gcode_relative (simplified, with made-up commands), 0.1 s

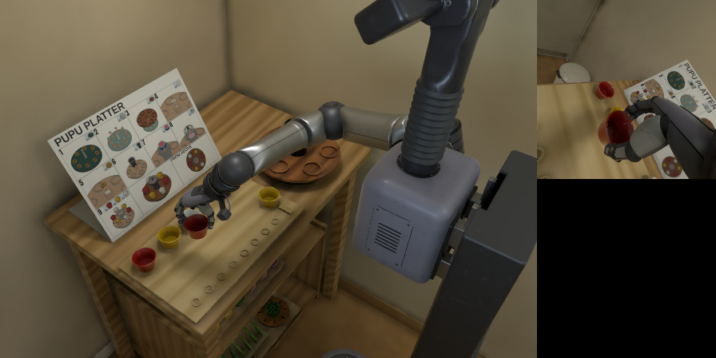R 478 116 130, 0 1 -100, 92 40 0, 49, tips 13 9 105, 20 70 106, 5 69 105, -9 36 47. Base. Camera -109 624 975, 44 -59 -68, -80 -60 0

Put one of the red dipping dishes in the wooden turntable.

G91 G1 X0.6 Y-24.0 Z4.2 A0.1 B0.0 C-1.3 S34.0
